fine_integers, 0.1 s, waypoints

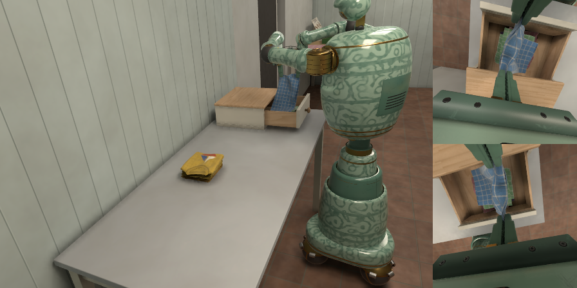R 472 -6 1052, 11 9 -99, 59 -80 -1, 3. L 556 50 1051, -11 -8 -99, -57 82 0, 2. Base. Camera -992 1268 1558, 81 -39 -43, -47 -88 -9
47157,-642,105169,-29309,-9644,-2059,271,55558,5015,105113,8901,-28747,631,217,0,0,0

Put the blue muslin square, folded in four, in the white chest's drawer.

48249,-2056,104350,-29309,-9656,-2056,0,56778,3505,103523,8882,-28795,626,0,13,-4,1
